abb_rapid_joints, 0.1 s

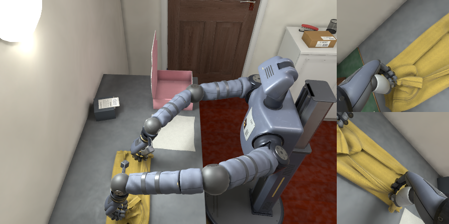R joints 91 -14 -84 47 69 -81 52, 599 158 849, -26 -5 -96, 95 16 -26, 0, tips 15 42 123, 20 57 125, 5 57 125, -13 53 122, -28 54 109. L joints -59 143 31 57 132 -62 6, 629 416 866, -41 -4 -91, -91 -8 41, 0, tips 15 -45 122, 21 -58 126, 4 -52 123, -12 -51 122, -27 -53 109. Torso joints 534. Base. Camera 412 864 1879, 7 -71 -70, -99 -11 1
T_ROB_R: MoveAbsJ [90.7,-14.0,-84.1,47.3,69.4,-81.3,52.2], vmax, fine, tool0;
T_ROB_R: g_MoveTo 0.4;
T_ROB_R: Set_thumb [15.1,41.6,122.9];
T_ROB_R: Set_index [20.3,56.7,124.9];
T_ROB_R: Set_middle [4.6,57.2,124.7];
T_ROB_R: Set_ring [-12.8,52.8,121.8];
T_ROB_R: Set_little [-27.9,54.0,109.2];
T_ROB_L: MoveAbsJ [-59.4,142.6,30.5,56.9,132.0,-61.7,5.6], vmax, fine, tool0;
T_ROB_L: g_MoveTo 0.0;
T_ROB_L: Set_thumb [14.7,-45.5,121.8];
T_ROB_L: Set_index [21.0,-57.6,126.0];
T_ROB_L: Set_middle [3.9,-52.3,123.5];
T_ROB_L: Set_ring [-12.4,-50.7,121.7];
T_ROB_L: Set_little [-27.2,-52.6,109.2];
Set_torso [534.2];
Set_base [0.0,0.0,0.0];

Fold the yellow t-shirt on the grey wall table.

T_ROB_R: MoveAbsJ [89.9,-16.2,-83.6,41.2,70.3,-80.8,48.2], vmax, fine, tool0;
T_ROB_R: g_MoveTo 0.0;
T_ROB_R: Set_thumb [17.0,53.2,118.4];
T_ROB_R: Set_index [20.0,48.7,121.9];
T_ROB_R: Set_middle [4.7,53.8,123.4];
T_ROB_R: Set_ring [-12.8,52.7,121.8];
T_ROB_L: MoveAbsJ [-61.1,143.2,31.0,55.2,132.4,-61.7,5.0], vmax, fine, tool0;
T_ROB_L: Set_thumb [16.5,-55.2,117.5];
T_ROB_L: Set_index [20.3,-47.4,122.4];
T_ROB_L: Set_middle [4.1,-51.2,122.9];
T_ROB_L: Set_ring [-12.4,-51.5,121.7];
T_ROB_L: Set_little [-27.1,-52.6,109.2];
Set_base [0.2,0.0,0.0];
